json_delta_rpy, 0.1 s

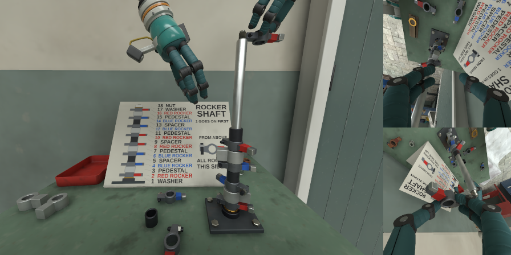R 493 -147 410, 20 55 -81, -87 48 11, 26, tips 0 -19 145, 12 21 146, -12 28 146. L 482 -4 278, 9 -44 -90, 97 26 -3, 42, tips 0 30 145, 12 -29 147, -12 -29 146. Base. Head 0 11. Camera 188 0 261, 98 0 -19, 0 -100 0

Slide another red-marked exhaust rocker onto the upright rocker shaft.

{"right": {"position": {"x": -11.5, "y": 13.1, "z": 3.5}, "rotation": {"roll": 0.2, "pitch": -0.1, "yaw": 0.8}, "grip": 0.09}}
